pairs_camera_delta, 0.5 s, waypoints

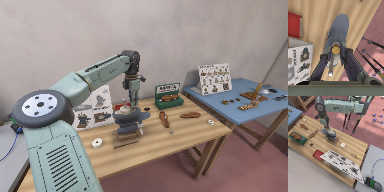R -64 38 613, 0 87 49, 59 40 -71, 24. Base. Head -14 29. Camera 1374, 0 -87 -49

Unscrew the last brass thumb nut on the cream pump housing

position x=+0 y=-1 z=-2 rotation rx=+0.0 ry=+12.6 rz=+7.1 grip=+15 | base forward=+0 left=+0 turn_left=+0.0
